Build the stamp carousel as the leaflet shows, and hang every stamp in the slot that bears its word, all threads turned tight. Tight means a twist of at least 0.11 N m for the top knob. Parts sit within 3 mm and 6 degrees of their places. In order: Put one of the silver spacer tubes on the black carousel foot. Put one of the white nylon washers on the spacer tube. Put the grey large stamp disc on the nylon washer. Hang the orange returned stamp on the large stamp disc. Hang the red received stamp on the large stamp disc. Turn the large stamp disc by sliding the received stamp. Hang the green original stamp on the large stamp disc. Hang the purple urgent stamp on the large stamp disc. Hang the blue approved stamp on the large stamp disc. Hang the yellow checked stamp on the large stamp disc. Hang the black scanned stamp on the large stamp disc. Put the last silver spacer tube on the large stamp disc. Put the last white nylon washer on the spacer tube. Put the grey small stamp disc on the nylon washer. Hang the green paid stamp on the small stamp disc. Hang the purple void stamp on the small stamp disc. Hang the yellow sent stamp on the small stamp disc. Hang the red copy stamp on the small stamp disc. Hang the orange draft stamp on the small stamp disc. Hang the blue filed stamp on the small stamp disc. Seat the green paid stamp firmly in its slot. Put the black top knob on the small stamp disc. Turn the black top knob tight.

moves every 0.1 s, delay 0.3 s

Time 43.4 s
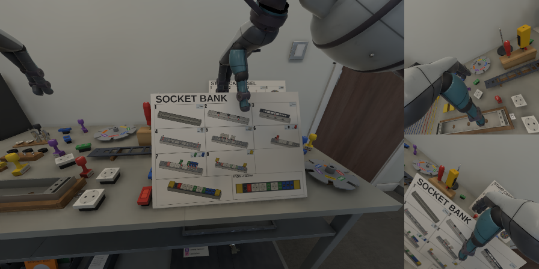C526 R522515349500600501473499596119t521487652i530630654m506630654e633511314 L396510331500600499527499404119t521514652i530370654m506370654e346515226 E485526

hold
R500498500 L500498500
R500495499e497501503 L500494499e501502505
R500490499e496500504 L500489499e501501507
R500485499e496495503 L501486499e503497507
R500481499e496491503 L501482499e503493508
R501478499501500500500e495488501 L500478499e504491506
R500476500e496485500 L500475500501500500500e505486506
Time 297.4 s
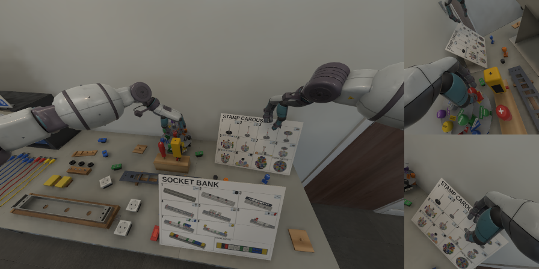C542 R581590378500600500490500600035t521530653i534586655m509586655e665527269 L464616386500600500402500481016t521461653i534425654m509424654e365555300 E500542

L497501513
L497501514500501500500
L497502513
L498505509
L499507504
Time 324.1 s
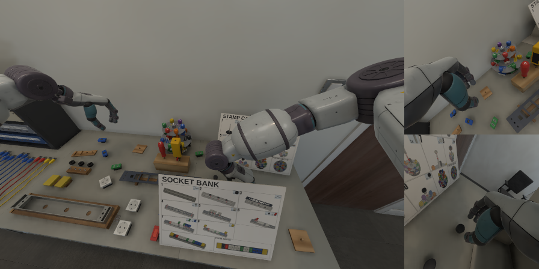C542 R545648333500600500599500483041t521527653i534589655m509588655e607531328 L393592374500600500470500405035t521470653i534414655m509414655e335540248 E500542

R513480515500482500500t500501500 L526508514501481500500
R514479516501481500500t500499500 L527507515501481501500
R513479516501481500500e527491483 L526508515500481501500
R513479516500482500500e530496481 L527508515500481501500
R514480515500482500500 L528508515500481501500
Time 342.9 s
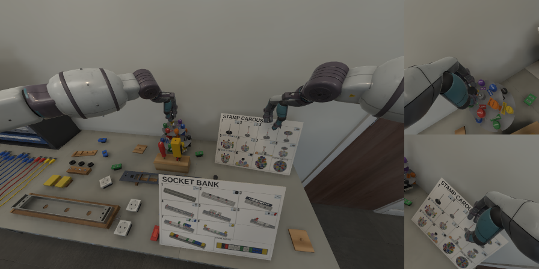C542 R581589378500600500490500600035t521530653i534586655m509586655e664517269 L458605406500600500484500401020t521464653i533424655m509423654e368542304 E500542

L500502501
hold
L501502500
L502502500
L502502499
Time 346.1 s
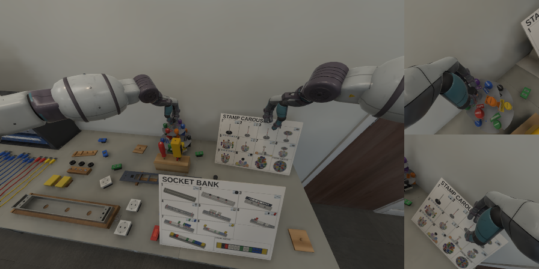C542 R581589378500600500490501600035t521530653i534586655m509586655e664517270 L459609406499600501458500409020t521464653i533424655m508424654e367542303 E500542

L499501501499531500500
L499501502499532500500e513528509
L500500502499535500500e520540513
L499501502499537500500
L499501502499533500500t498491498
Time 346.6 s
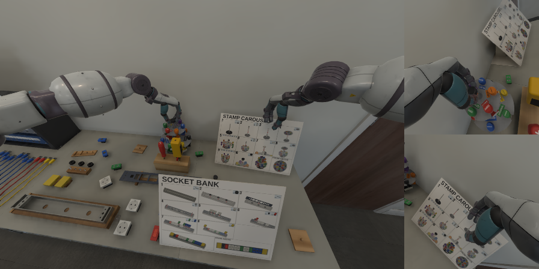C542 R581589378500600500490500600035t521530653i534586655m509586655e663517270 L459609407500600501415500448020t522464653i534423655m508424654e369549305 E500542

L500501501500526500500
L499501501500515500500
hold
L499501502499501501500
hold
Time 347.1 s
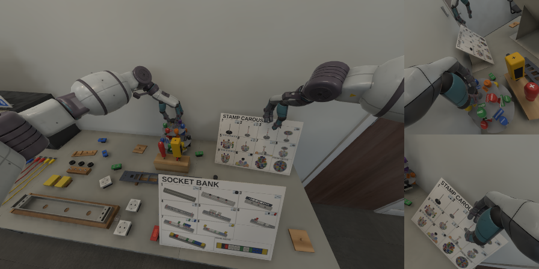C542 R581589378500600500490500600035t521530653i534586655m509586655e663517269 L459609406501600501400501497020t522463653i534423655m508424654e379557312 E500542

hold
Lt498494498i499505499m500502499
Lt499498500i500502500m500501500
Lt500501500i500499500m500499500
hold
L500501501t500501500m500499500
Lt500501500i500499500m500499500
Lt500503500i500498500m500497500
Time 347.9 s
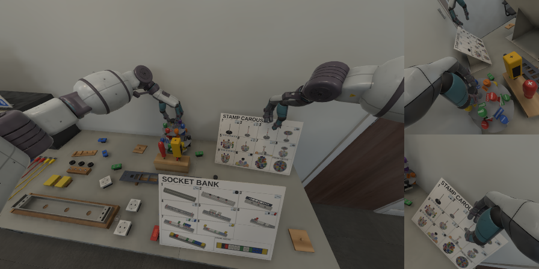C542 R581589378500600500490500600035t521530653i534586655m509586655e663517269 L459609407501600500400501498022t522465653i534421655m509422655e380557313 E500542

Lt500506500i499493500m500493500
Lt499505500i499493499
Lt499502500i500496499
hold
Li500501500
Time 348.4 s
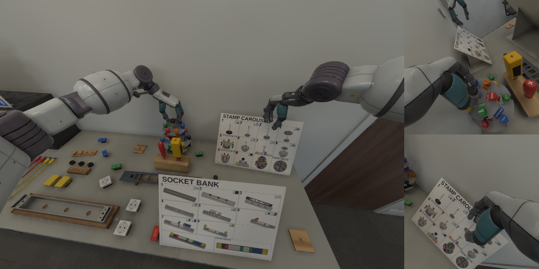C542 R581589378500600500490501600035t521530653i534586655m509586655e664517269 L459609407500600500400500498034t522470653i533415655m509416655e380557313 E500542

L500500500500499500500
L499500500500488500500
L499500499500476500500
L499499498500469500500e475487482
L500499498500466500500
L501499498501465500500
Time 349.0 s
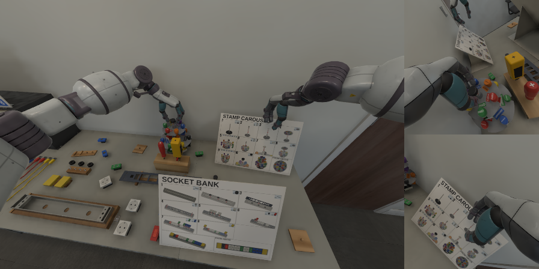C542 R581589378500600499490501600035t521530653i534586655m509586655e663517269 L459609407500600499401500486034t521470653i533415654m509415655e376557309 E500542

L501501498501466499500e483486487
L501499500501467499500e487481490
L501500500501468499500
L501500499501467500500e497489498
L500501499501466500500
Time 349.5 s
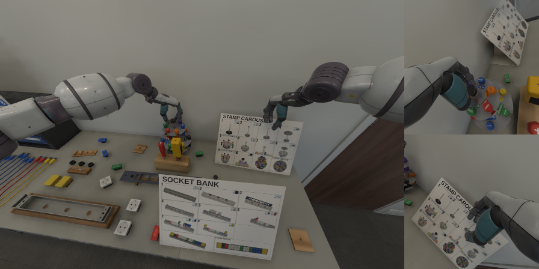C542 R581589378500600499490501600035t521530653i534586655m509586655e663517269 L459609406500600499429499430034t521470653i533415654m509415655e367548303 E500542

L501499500501466500500
L502500500500463500500e513499512
L501500500500458501500
L502500500501454501500e527500523
L502501501500451501500
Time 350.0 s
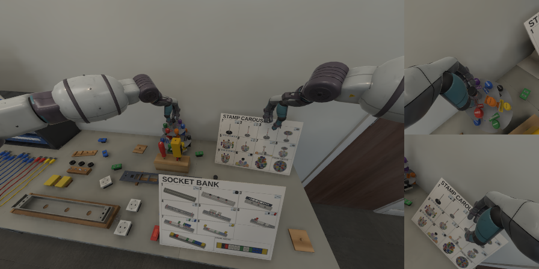C542 R581589378500600499490501600035t521530653i534586655m509586655e664517270 L459609406501600499485499401034t521470653i533415654m509415655e369546305 E500542

L502500502500449502500e543502531
L502500501500448502500
L502499501500453502500e545506527
L501501500499461502500e539497522
L500500500499474502500e528489515
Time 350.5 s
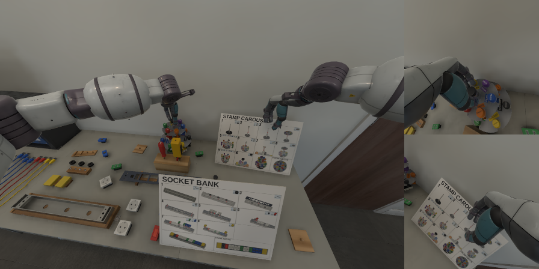C542 R581589378500600500490500600035t521530653i534586655m509586655e663517270 L460610406502600500568499426034t521470653i533415654m509415655e387548318 E500542

L500498500499488502500
hold
hold
hold
Lt500496500i500503500m501504500
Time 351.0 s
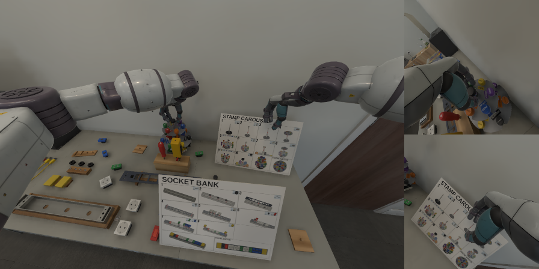C542 R581590378500600499490501600035t521530653i534586655m509586655e663517270 L460609407501600500595499469034t521470653i533415654m509415655e398546325 E500542

Lt500495500i500504500m501505500
Lt500495500i500504500m500506500
Lt500496500i500504500m500501500
Lt500496500i500504500
Lt500496500i500504500m500500499
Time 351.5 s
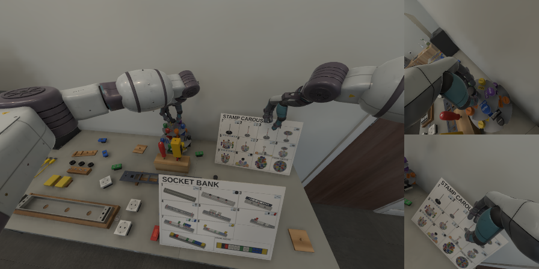C542 R581590378500600500490501600035t521530653i534586655m509586655e663517269 L460609406500600500595500468026t522465653i533418654m509418655e398546325 E500542

Lt500501500i500504500
Lt500499499i501500500m500502499
Lt500496499i500501500m500504499
Lt500492498i499503499m500505499
L500500500500507500500i499503499
L500500500500519500500
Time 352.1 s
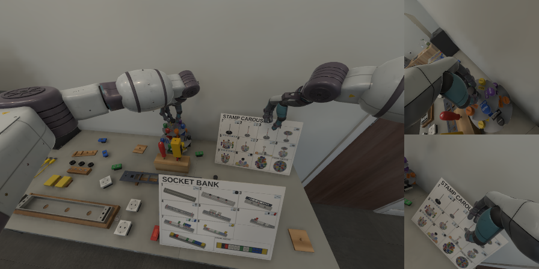C542 R581590378500600500490501600035t521530653i534586655m509586655e663517269 L460610406500600500595500468022t522463653i534422655m509419655e398546325 E500542

L499500499500533500500e470491485
L499500499500544500500
L499500499500550499500t501493498e455493472
L498500499500552499500t500491498i500503499m499505498
L498500499500551499500e458498469
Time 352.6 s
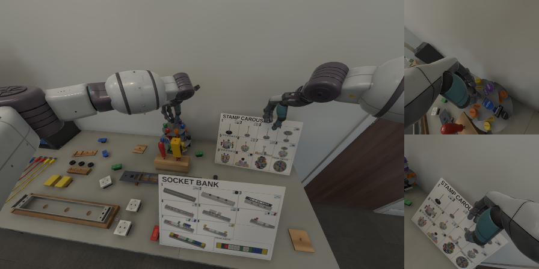C542 R581590378500600500490500600035t521530653i534586655m509586655e663517269 L460609406499600499571500430020t522462653i533423654m509420655e387543319 E500542

L498500500500547498500e467493474
L498500501500543498500e474492478
L498500501501539498500
L497500501500535498500
L498500502500533498500e494501494
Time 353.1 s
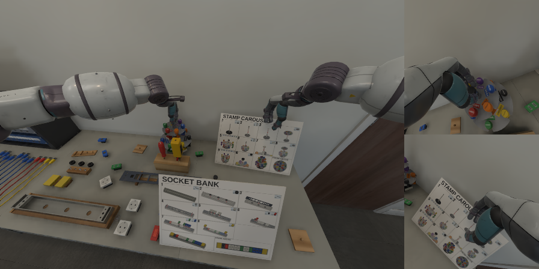C542 R581589378500600500490500600035t521530653i534586655m509586655e663517269 L460609406498600499488499401020t523462653i534423654m508420654e370539306 E500542

L498500503500532499500
L498500503500531499500
L498501503500530499500
L498500503500532499500t497491498e510528508
L499500503499535500500e517542511
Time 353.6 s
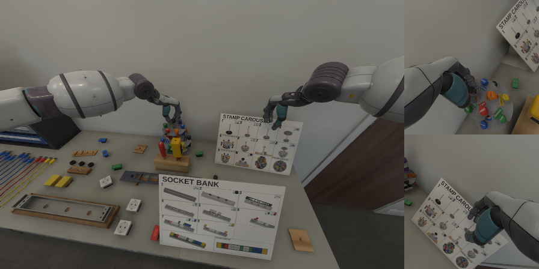C542 R581590378500600500490500600035t521530653i534586655m509586655e663517270 L459610406499600500432499427019t523462653i534423654m508421654e367542303 E500542

L499501504499536500500e526544516
L499501504499533500500e529531518
L500501503499529500500e527514518
L500501502499519500500
L500501502499508500500
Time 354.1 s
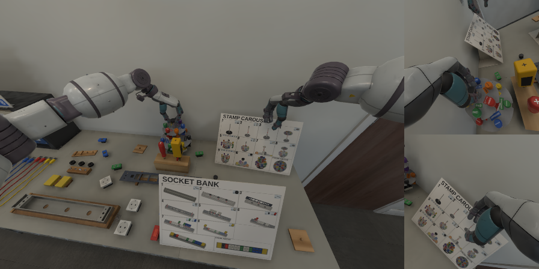C542 R581589378500600500490500600035t521530653i534586655m509586655e664517270 L459609406500600501402500482019t523461653i534423654m508420654e376559309 E500542

Lt496492497
hold
Lt496493498m501504499
Lt498497500i500501500m500502500
Lt501500500i500499500m499500500
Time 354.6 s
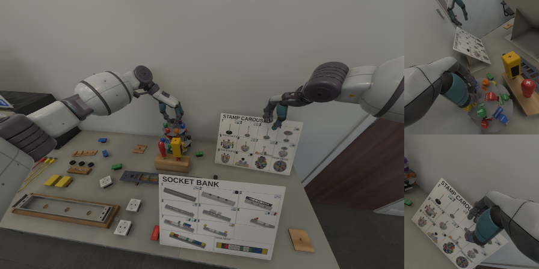C542 R581589378500600500490500600035t521530653i534586655m509586655e664517270 L459609406500600500400500499019t523461653i534423654m508420654e381560313 E500542

Lm499499500
Lt500501500i500499500
Li500499500m500498500
Lt499502500i500498500m500497500
Lt498506500i499494500m500495500
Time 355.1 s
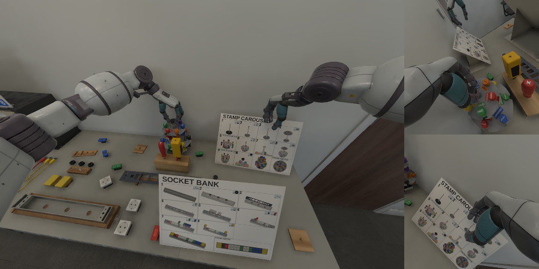C542 R581589378500600500490500600035t521530653i534586655m509586655e664517270 L459610406500600500400500499022t524463653i534421654m508419654e381560313 E500542

Lt497507500i499494500m501496500
Lt498505500m501498500
Lt499502500i500499500
L500499500500491500500
L500500500500478500500t500499500
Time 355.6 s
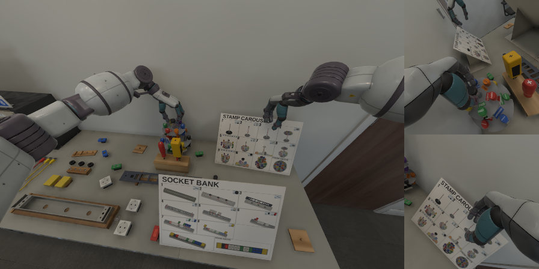C542 R581589378500600500490501600035t521530653i534586655m509586655e663517269 L459610407500600500400500499035t522470654i534414654m509414655e381560313 E500542

L500500499500469500500e475495482
L500500498500465500500
L500499498501464499500
L501500498501464499500
L502500499501465499500
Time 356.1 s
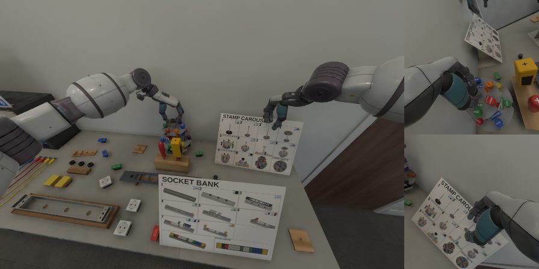C542 R581589378500600499490501600035t521530653i534586655m509586655e664517269 L459609406499600499409498458034t522469653i534415654m509414655e373558306 E500542

L502500499501466499500
L501500500501465500500
L501500500501464500500
L501500500501464500500
L501501499500461500500
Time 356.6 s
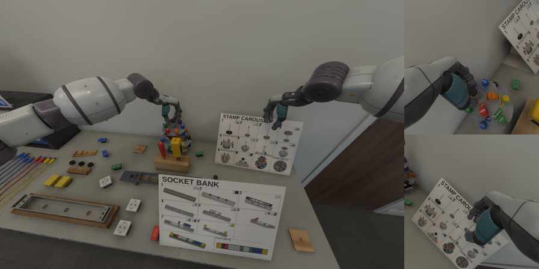C542 R581589378500600499490501600035t521530653i534586655m509586655e664517269 L459609406500600499454499411034t522469653i534415654m509414655e367555301 E500542

L502500500500457501500
L502500501500453501500e529502524
L503500501500450501500
L502500501500448502500e545505531
L502500501500448502500
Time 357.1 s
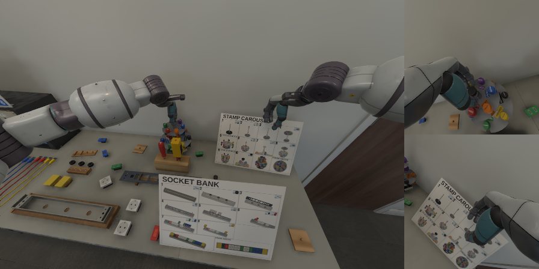C542 R581589378500600500490501600035t521530653i534586655m509586655e664517269 L459609406502600499529498404034t522469653i534415654m509414655e375557309 E500542

L502500501500455502500e544495527
L501501500499463502500e534479522
L500499500499477502500e523479515
L500499500499491502500
hold
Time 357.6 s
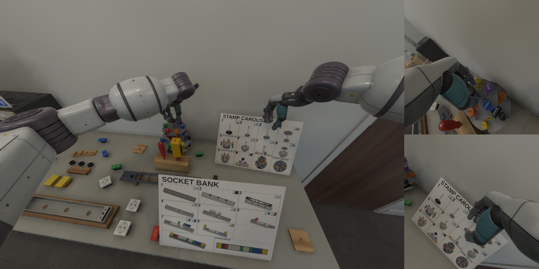C542 R581589378500600499490501600035t521530653i534586655m509586655e663517269 L460610406502600501592499461034t522469653i534415654m509414655e395556322 E500542

hold
Lt499499500m500501500
Lt499495500i500503500m500504500
Lt500494500i500504500m500505500
Li500504500m500505500
Lt500495500i500504500m500505500
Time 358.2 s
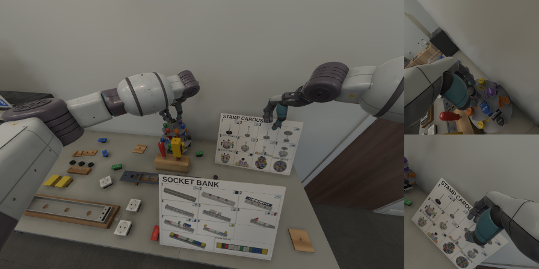C542 R581590378500600500490501600035t521530653i534586655m509586655e664517269 L460610407500600500595500468033t522469653i534415654m509415655e398554324 E500542

Lt500495500i500504500m500500499
Lt500500499i500504500m500499499
Lt500501499i500504500
Li500505500
Lt500497500i499500500m500501500
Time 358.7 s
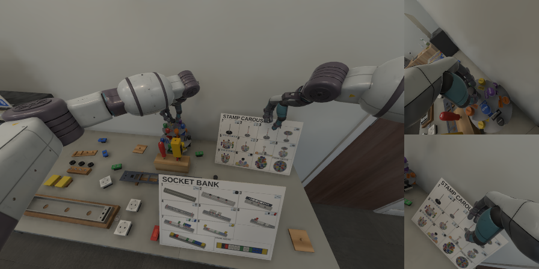C542 R581589378500600500490500600035t521530653i534586655m509586655e664517269 L460610407500600500595500468022t522463654i534421654m509418655e398554324 E500542

Lt500493499i499501499m500502499
Lt500494499i499500499
Li500502499
L500500499500509500500t500495499m500502500e490485497
L499500499500522500500t500494499m500503500e479478492
L499500499500535500500i500503499
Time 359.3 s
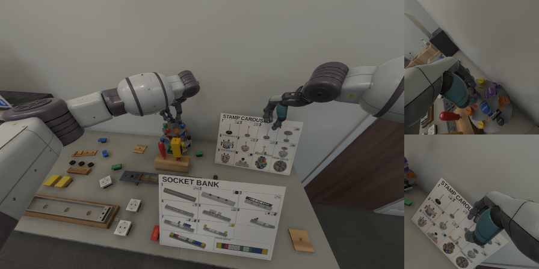C542 R581590378500600500490501600035t521530653i534586655m509586655e663517269 L460610407500600500595500468021t521462653i533422654m509418654e398554324 E500542

L499500498500545499500t500493498m500503499
L498500498500551499500t500492498m500504499
L497500499500553499500i499503499m500504498
L497500499500550499500t500491498e461499470
L497500500500546499500
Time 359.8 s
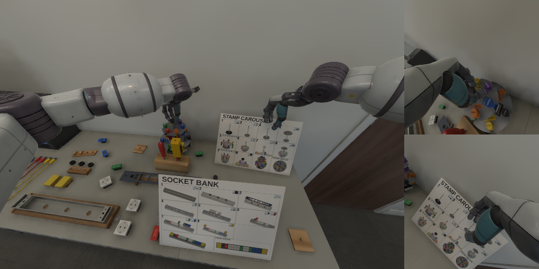C542 R581590378500600500490500600035t521530653i534586655m509586655e663517269 L460610406500600499561500421020t522461653i534423654m509418654e381548315 E500542

L497500500500543498500
L496500501501539498500e482499484
L496500502501535498500e488498489
L497500502500533499500
L497500502500533499500
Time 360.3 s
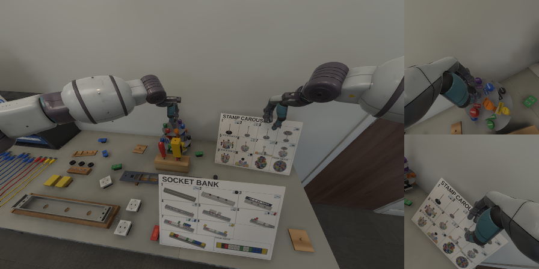C542 R581590378500600500490500600035t521530653i534586655m509586655e663517270 L459610406499600499478498402020t523461653i534423654m509419654e367547303 E500542

L497500503500533499500t498492497
L497500503500533499500
L498500503499534499500e514518511
L499500504499535500500e522530515
L499500504500535500500e528535517
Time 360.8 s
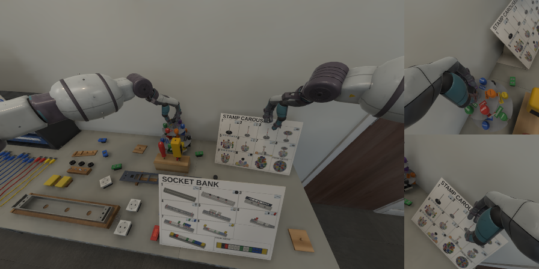C542 R581589378500600500490500600035t521530653i534586655m509586655e663517270 L459610406499600500425499434020t523461653i534423654m509419654e368550303 E500542

L499500503500532500500t497492498e528522518
L499500503499526500500
L500500502499514501500
L500500502
L500500502500501500500
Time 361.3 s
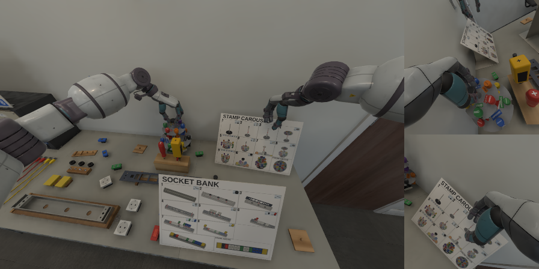C542 R581589378500600500490500600035t521530653i534586655m509586655e664517269 L458609406500600500400500491020t523461653i534423654m509419654e380562311 E500542

hold
hold
Lt497494499i500502500m500502500
Lt499498500i500501500m500501500
Lt500501500i500499500m500499500
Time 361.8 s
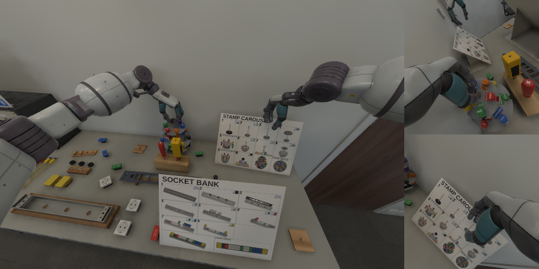C542 R581589378500600500490500600035t521530653i534586655m509586655e664517269 L458609406500600500400500499020t523461653i534423654m509419654e381561312 E500542

hold
Lt499501500i500499500m500499500
Li499499500m500498500
Lt499503500i499497500m500496500
Lt500504499i499496499m500497500
Lm500499500
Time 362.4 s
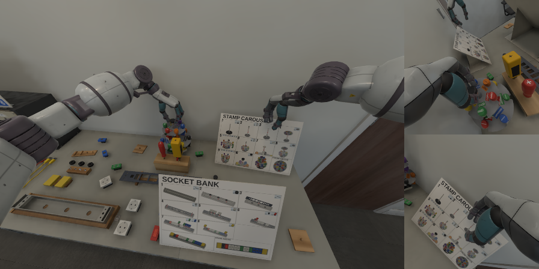C542 R581589378500600500490500600035t521530653i534586655m509586655e663517269 L458609406500600500400500499024t523464653i534420654m509417654e381561312 E500542

Li500498500m500501500
L500500500500497500500t499502500m500501500
L501500500500485500500i500499501
L501500499500474500500
L501500498500467500500m500499500e475494481
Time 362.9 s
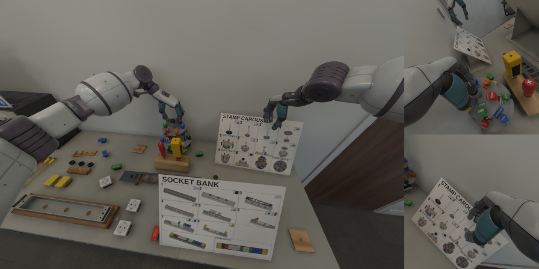C542 R581589378500600499490501600035t521530653i534586655m509586655e663517269 L458609406500600500400500497031t523468653i533416654m509415654e381561312 E500542

L500499498501464500500
L500499499501464499500
L501501499501464499500
L502500500501464499500i500499500
L502499499501464499500
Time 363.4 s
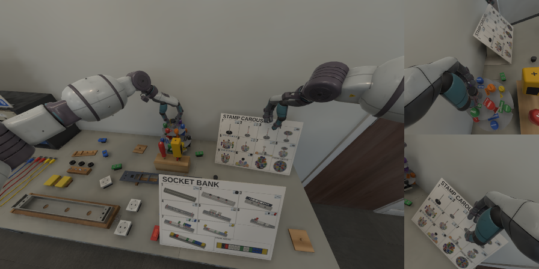C542 R581590378500600500490500600035t521530653i534586655m509586655e664517270 L459610406499600499419498441033t522469653i533415655m509415654e370559304 E500542

L501499499501464500500
L501500500501464500500
L502500500501461500500
L502500500501456501500
L502499501500453501500
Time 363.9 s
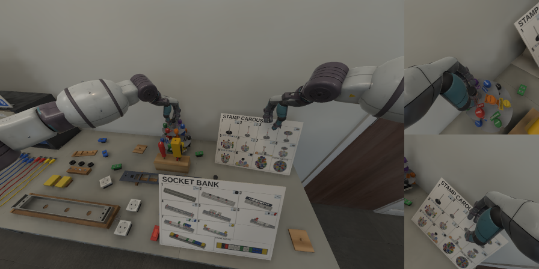C542 R581589378500600500490500600035t521530653i534586655m509586655e663517270 L459610406501600499474499403034t522469653i533415655m509415654e368558302 E500542

L502500501500451501500e536504528
L502500501500449502500
L502500502500448502500e548506531
L502500501499452502500e546500528
L502500501499460502500e538485524
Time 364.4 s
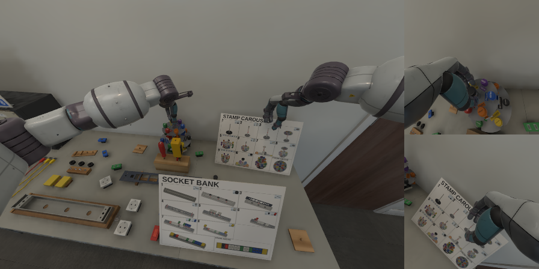C542 R581589378500600499490501600035t521530653i534586655m509586655e663517269 L459610406502600500559498419034t522469653i533414655m509415654e383562313 E500542

L501499500499472502500e526478517
L499498500499487502500
hold
L499500500500500501500
hold
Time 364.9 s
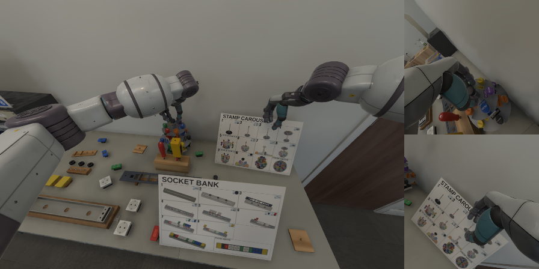C542 R581590378500600499490501600035t521530653i534586655m509586655e663517269 L460610406501600500595499468034t522469653i533414655m509415654e398557324 E500542

L501500500t499498500i500503500m500502500
Lt499497500i500505500m500504500
hold
Lt500497501i500505500m500504501
Lt500497500i500505500m500499500
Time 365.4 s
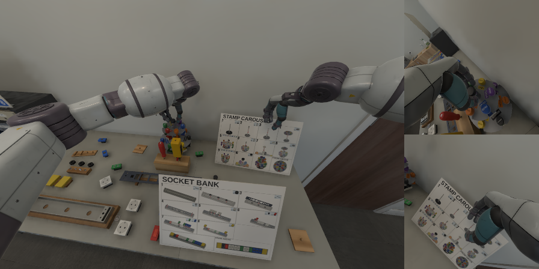C542 R581590378500600499490501600035t521530653i534586655m509586655e663517269 L460610406500600500595500468030t521467653i533417655m509416654e399557324 E500542

Lt500497500i500505500
Lt500495500i500505500
Li500500499
Lt500501500i500502499
Lt500498499i500504499m500502500
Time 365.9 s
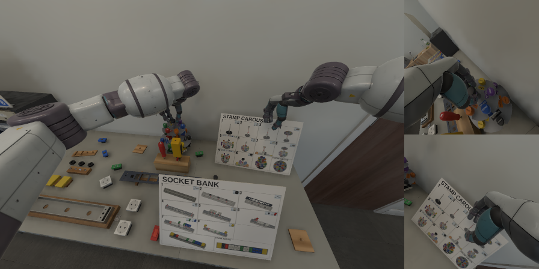C542 R581590378500600500490501600035t521530653i534586655m509586655e664517269 L460610406500600500595500468023t521463653i534422655m509416654e399557324 E500542

Lt501495498i499507499m499504499
Lt501492498m499504499
L500500500500506500500e494490499
L500500500500518500500t501492498i499506498m500503499e482479494
L499500499500531500500t501494498
L499500498500542500500t501493498e460489479
L498500498500550499500
